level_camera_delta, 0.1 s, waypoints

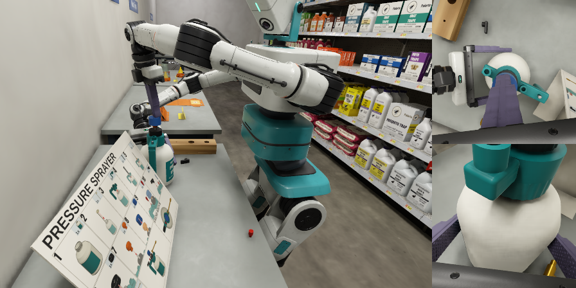R -196 474 820, 44 58 -69, -84 0 -54, 128. L -191 266 824, 14 98 14, 63 2 -77, 0. Base. Camera 536, 3 41 91, 100 -6 0

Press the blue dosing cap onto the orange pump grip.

R499501500499501500500 L500504500499501497500 B500500500
